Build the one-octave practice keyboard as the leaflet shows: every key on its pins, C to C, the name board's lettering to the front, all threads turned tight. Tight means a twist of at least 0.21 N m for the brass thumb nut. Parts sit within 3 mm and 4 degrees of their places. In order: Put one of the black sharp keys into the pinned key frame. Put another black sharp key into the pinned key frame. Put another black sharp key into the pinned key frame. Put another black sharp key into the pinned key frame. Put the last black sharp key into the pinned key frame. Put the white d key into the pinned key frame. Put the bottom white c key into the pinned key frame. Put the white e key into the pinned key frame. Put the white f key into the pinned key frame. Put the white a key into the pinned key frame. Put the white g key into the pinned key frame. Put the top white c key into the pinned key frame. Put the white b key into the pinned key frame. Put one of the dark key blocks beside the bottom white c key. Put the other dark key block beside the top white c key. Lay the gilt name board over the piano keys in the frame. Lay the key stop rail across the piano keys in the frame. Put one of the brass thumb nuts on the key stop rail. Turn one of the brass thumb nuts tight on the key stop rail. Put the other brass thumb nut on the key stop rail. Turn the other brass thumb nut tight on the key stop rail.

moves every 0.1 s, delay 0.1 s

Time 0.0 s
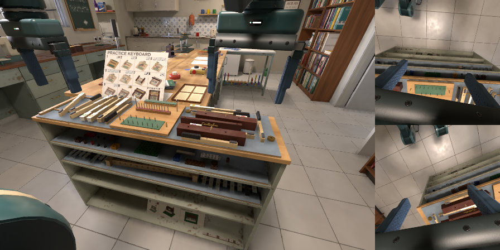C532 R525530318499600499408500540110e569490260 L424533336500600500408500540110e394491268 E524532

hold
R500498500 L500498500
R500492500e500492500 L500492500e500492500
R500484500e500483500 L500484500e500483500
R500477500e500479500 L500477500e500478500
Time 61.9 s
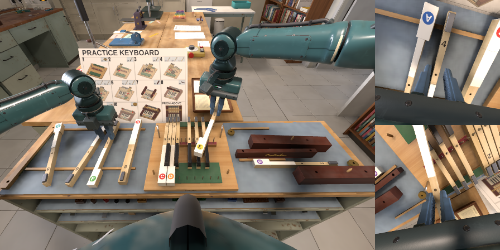C545 R516588347500600503403500524011e577521305 L426611341499600500600501501024e383555280 E500545

R445509485500478499500e460505510
R454516487500485500500
R466521491500492501500
R482520495
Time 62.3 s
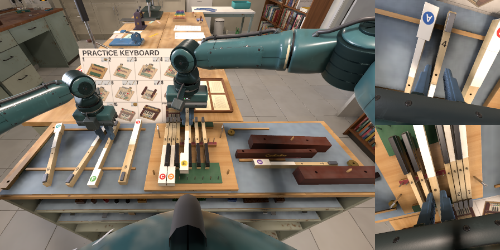C545 R495595341500600503400500500011e562525309 L427611341499600500600501501024e383556280 E500545

R494515498
R499508499501500500500
hold
hold
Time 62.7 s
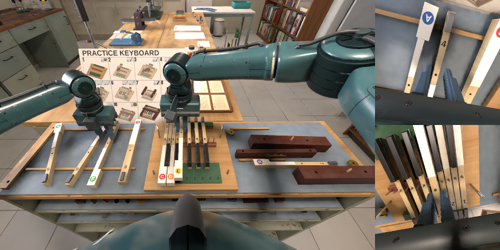C545 R494599340500600503400500499011e560528309 L426611341499600500600501501024e383556280 E500545

hold
R501502501 L500502501
R500506501499500500500 L500505501
R500509501 L500507500
R500511500 L500507500
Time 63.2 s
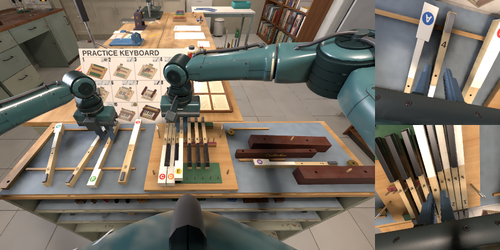C545 R494601341500600503400500499011e560529309 L426612341499600500600501501024e383556280 E500545

R500511500 L500507500
R500512500499500500500 L500507500
R500511500497500500500
R500508501497500500500 L500501500
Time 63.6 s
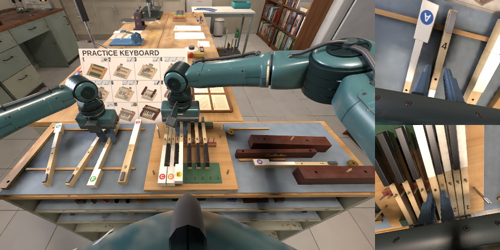C545 R494606341500600501400500499011e559533310 L426615341499600500600501501024e383557280 E500545

hold
R500501500
L500500500500500500476
hold
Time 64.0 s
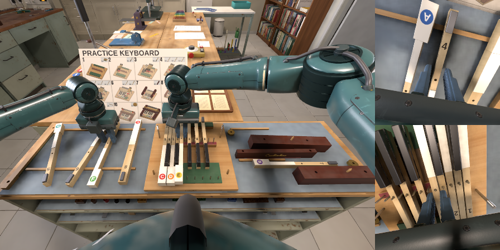C545 R494607341500600499400500499011e559534310 L426615341499600500600501501024e383557280 E500545

hold
hold
hold
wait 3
R500501500499500500510
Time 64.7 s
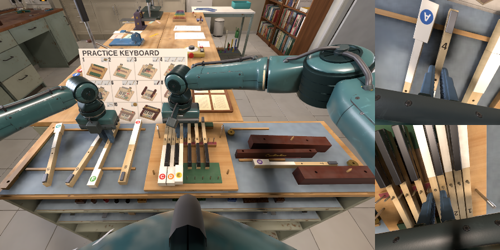C545 R494607341500600499400500499011e559534310 L427615341499600500600501501011e383557280 E500545

hold
hold
hold
L500497501
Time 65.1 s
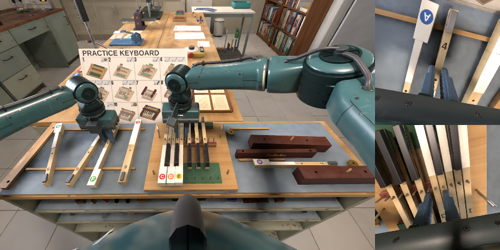C545 R494607341500600499400500499021e559534310 L426615341499600500600501501011e383557280 E500545

L500490501
R500500500e498496500 L503479500
R500497500 L507466499
R500491500 L517460500
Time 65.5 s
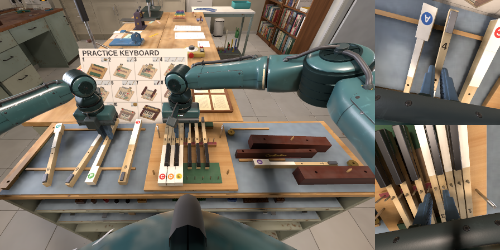C545 R494607341500600498400500499021e559532310 L428606341499600501600501501011e383554281 E500545

R500486500 L531462500
R506486499 L542470499501500500500
R515488496500499500500 L549480499e524493524
R528491494500495500500 L553489499
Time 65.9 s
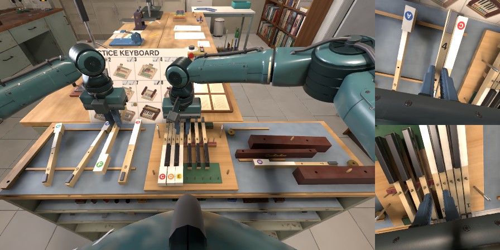C545 R497601340500600499400500499021e563529309 L445593341499600502600501501011e391550290 E500545

R542495491500490500500 L554495500501500500500
R552497489500484500500e550494488 L555499500
R556498488500477500500e552494483 L554500499
R557499488500471500500e551496479 L554501499501500499500
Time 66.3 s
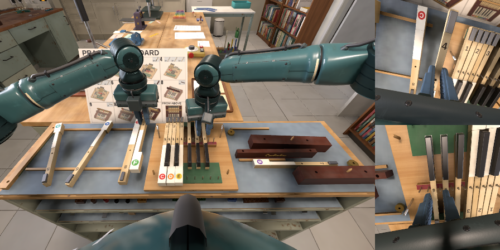C545 R518599336500600500403500474021e584527304 L469592341499600503600501501011e407551300 E500545

R558500487499469500500 L554503499502501499500
R559500487499468500500 L551507499
R560500487500468500500 L547511500501500500500
R558500487500468499500e542503464 L534514500
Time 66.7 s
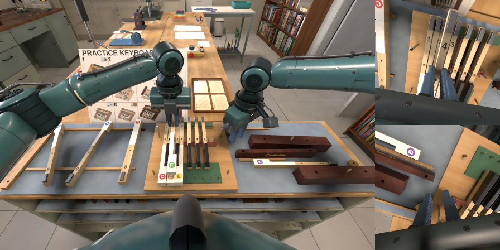C545 R544599330499600499426499432021e606528291 L492594341499600504600501501011e425552306 E500545

R558500487500468499500e539504461 L518514499
R558500487500468500500e535507459 L506510500
R558501488500468500500e531507457 L501505500
R558502488500470499500e525508459
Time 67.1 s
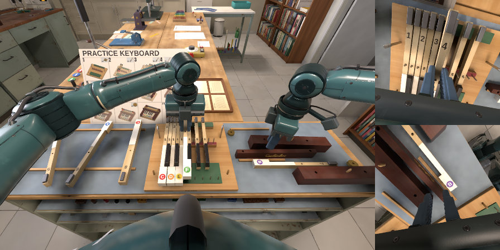C545 R570599325499600500467499406021e622531272 L497599341499600505600501501011e429554307 E500545

R558504488500473499500
R553509489500479499500
R544515490499487499500
R530517493500494499500
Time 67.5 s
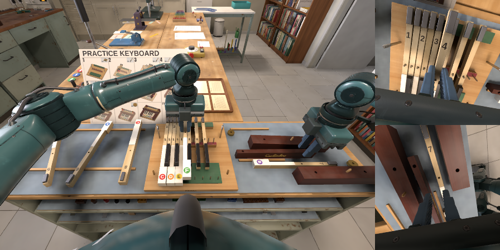C545 R593604320500600499498499400021e630536256 L497599341499600505600501501011e429554307 E500545

R514515497500498500500
R504510499500499500500
R501505500
hold
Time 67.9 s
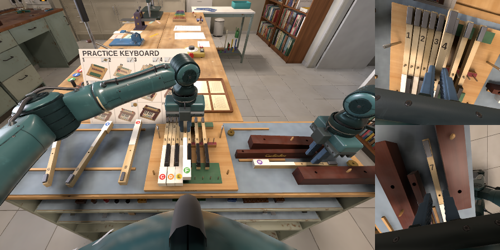C545 R597608319500600499500499400021e631537254 L497599341499600505600501501011e429554307 E500545

hold
hold
L500502499
L501505498
L501508499
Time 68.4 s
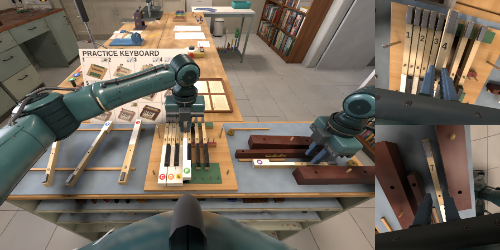C545 R597608319500600499500499400021e631537254 L497601340499600505600501501011e429555307 E500545

L500510499
L500512500499500499500
L500512500498500500500
L500510500497500500500
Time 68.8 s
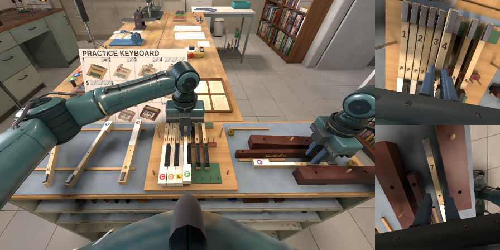C545 R597608319500600499500499400021e631537254 L497606340500600503600500501011e429557306 E500545

L500508500497500500500
hold
hold
L500501500500500500510
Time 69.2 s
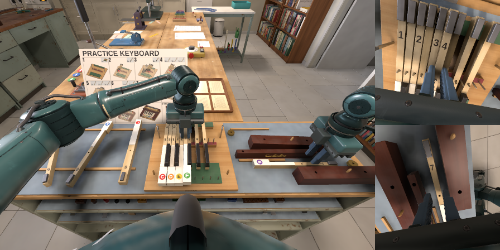C545 R597608319500600499500499400021e631537254 L497608340500600501600500501011e430558306 E500545

hold
hold
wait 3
L500500501
L500498501
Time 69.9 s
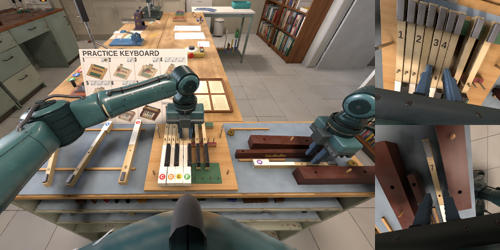C545 R597608319500600499500499400021e631537254 L497608340500600501600500501021e430558306 E500545

L500495500
L500490500
L498487500
L489488498
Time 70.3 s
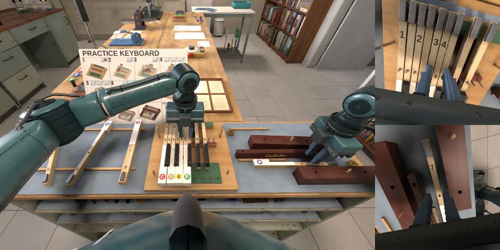C545 R597608319500600499500499400021e631537254 L497604341500600501600500501021e430557306 E500545

L478491495500500500503
L465493493
L454496491500501500500
L449499490500503500500e452497483
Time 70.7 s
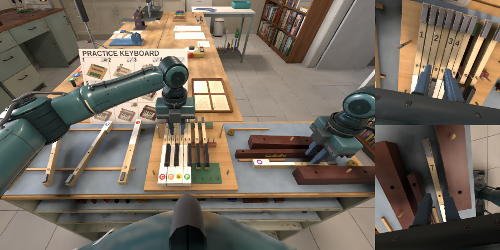C545 R597608319500600499500499400021e631537254 L485601338500600501600500501024e415556303 E500545

L448500489499503500500
L447499489499503500500
L447500489
L448500489500502500500
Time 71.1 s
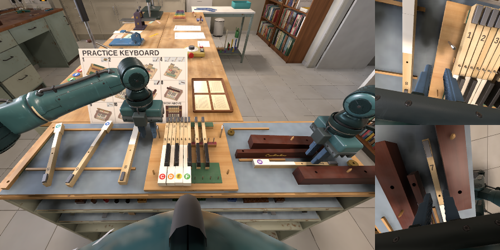C545 R597608319500600499500499400021e631537254 L461600333500600501600500496024e395555292 E500545

L448500489500503501500
L447501490499503501500
L447501490499503500500
L448504489500503500500
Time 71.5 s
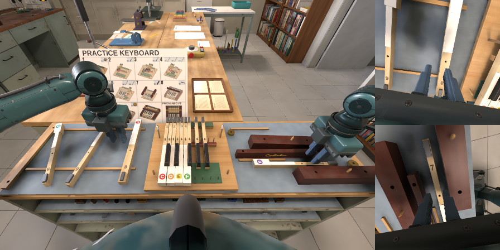C545 R597608319500600499500499400021e631537254 L438600328500600501600500492024e380552277 E500545

L449508489500502500500
L455515491500502500500
L464520494
R500500501 L478520496
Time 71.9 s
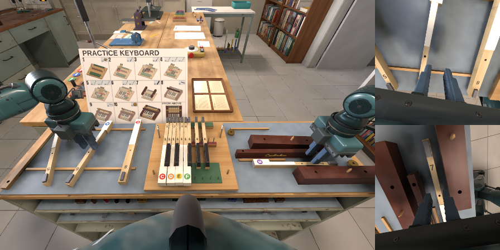C545 R597608319500600499500499400021e631537254 L417605324500600500599500488024e371551262 E500545

L492516499
R500500500 L499509500
hold
hold
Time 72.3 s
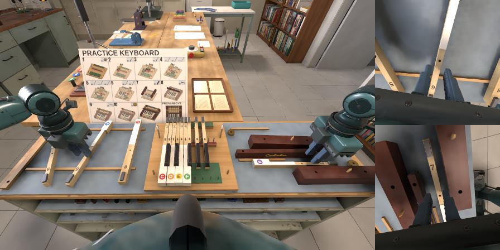C545 R597608319500600499500499400021e631537254 L413611323500600500599500488024e371552261 E500545

hold
L500502501500500501500
L500504501
L500506500
L501507500500499500500
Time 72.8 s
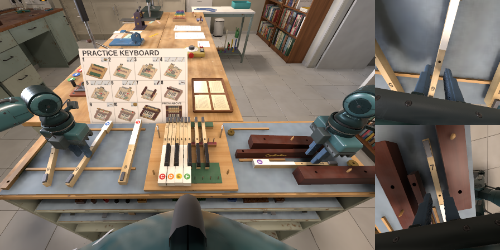C545 R597608319500600499500499400021e631537254 L413612323499600500599501488024e371552261 E500545

L501507500
L500506500
L499504500
hold
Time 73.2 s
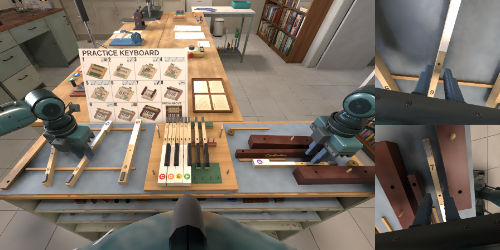C545 R597608319500600499500499400021e631537254 L413615323499600500599501489024e371553261 E500545

L500500500
L500500500500500500476
hold
hold
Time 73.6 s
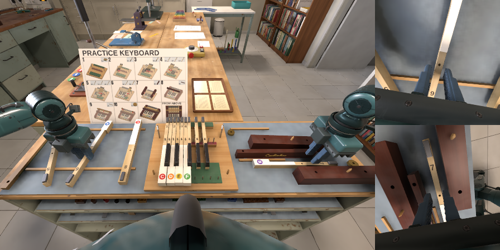C545 R597608319500600499500499400021e631537254 L413615323499600500599501489017e371553261 E500545

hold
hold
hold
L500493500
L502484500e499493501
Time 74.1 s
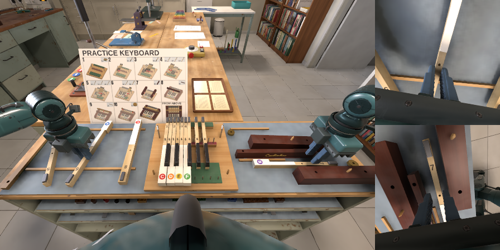C545 R597608319500600499500499400021e631537254 L413615323499600500599501489011e371553261 E500545

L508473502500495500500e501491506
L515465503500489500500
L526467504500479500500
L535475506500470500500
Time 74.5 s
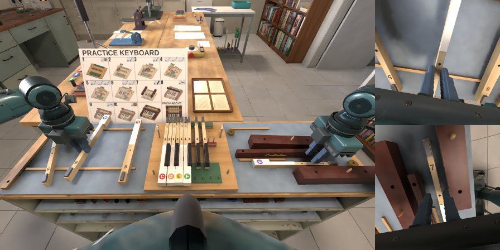C545 R597608319500600499500499400021e631537254 L418602324499600501600501502013e373550266 E500545

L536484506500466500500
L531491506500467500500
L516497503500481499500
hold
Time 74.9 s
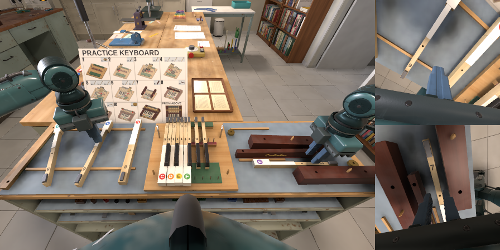C545 R597608319500600499500499400021e631537254 L432596327499600501588501547000e378551275 E500545

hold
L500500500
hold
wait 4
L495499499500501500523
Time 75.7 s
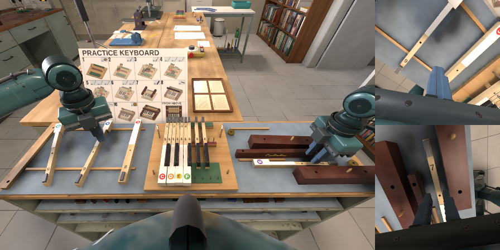C545 R597608319500600499500499400021e631537254 L432596327500600501588500548000e378551275 E500545

L490498497500502500500
L485498496500507500500
L482499496500511500500
L484500497500511500500
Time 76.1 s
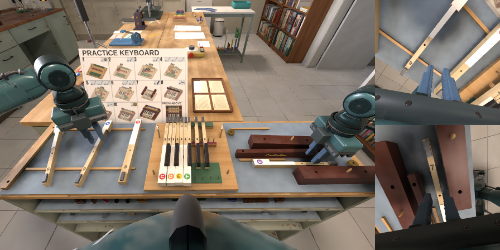C545 R597608319500600499500499400021e631537254 L427595326500600501591500541023e375550270 E500545

L487503497500511500500
L485511497500515500500
L483519496499520501500
L487526497499521501500
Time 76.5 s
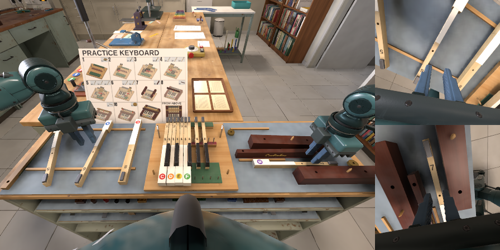C545 R597608319500600499500499400021e631537254 L420598324500600501598500521023e373550265 E500545

L493529499500518500500
L497524499500510500500
L499515499500503500500
L500507500
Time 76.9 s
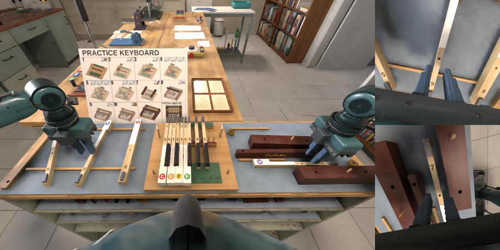C545 R597608319500600499500499400021e631537254 L418609323499600500600501500023e372552263 E500545

hold
L500500500500500500500
hold
L500500500
L500503501
L500506501
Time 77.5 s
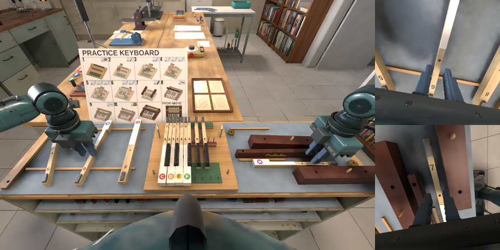C545 R597608319500600499500499400021e631537254 L418610323499600500600501499023e372553264 E500545

L500507501
L500507500
L500507500
L500506500
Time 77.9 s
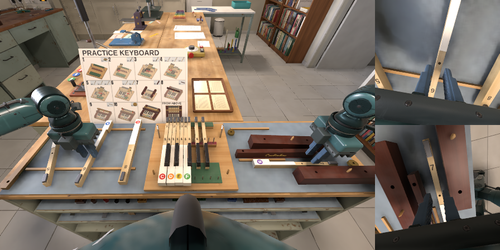C545 R597608319500600499500499400021e631537254 L418614323499600500600501499023e373554264 E500545

L500504500
hold
hold
L501500500500500500477
